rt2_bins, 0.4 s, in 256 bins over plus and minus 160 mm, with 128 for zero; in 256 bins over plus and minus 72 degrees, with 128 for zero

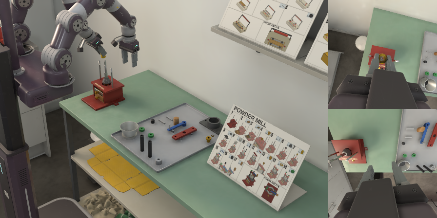R 504 -98 1142, 1 1 -100, 19 -98 -1, 53. L 483 125 1123, 54 3 -84, 3 -100 -1, 21. Base. Camera -820 -1988 2276, 54 66 -52, 77 -63 0

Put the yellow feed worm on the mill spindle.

0 127 128 129 128 128 128 110 128 120 127 129 128 128 254 128 128 128
